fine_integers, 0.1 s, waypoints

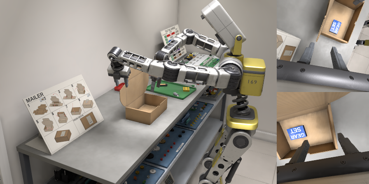R 480 -24 999, 17 -3 -98, -20 -98 0, 76. L 604 235 1104, 0 -42 -91, -100 3 -1, 44. Base. Camera 69 1688 1699, 27 -88 -38, -96 -29 0
47967,-2437,99916,30994,-3081,2753,7595,60388,23470,110384,19570,-20115,4361,4410,0,0,0

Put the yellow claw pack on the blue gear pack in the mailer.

46006,-11468,99700,31172,-1656,2621,6895,60439,23401,110340,19577,-20122,4355,4410,-19,15,8
